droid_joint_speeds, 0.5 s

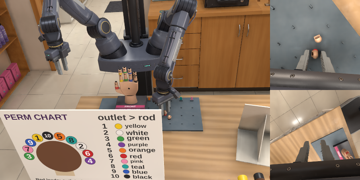R joints 36 23 39 86 -35 78 -51, 472 -331 1093, 0 0 -100, -87 49 0, 29. L joints -4 57 4 91 -37 41 -110, 509 130 833, 0 1 -100, 56 -83 -1, 29. Torso joints 561. Camera 1580 64 1737, -81 -5 -58, 0 100 -9

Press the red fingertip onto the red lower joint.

[0.00, 0.00, 0.00, 0.00, 0.00, 0.00, 0.00, 0.74, 0.00, 0.01, 0.00, -0.01, 0.00, -0.01, 0.00, 1.00, 0.000]
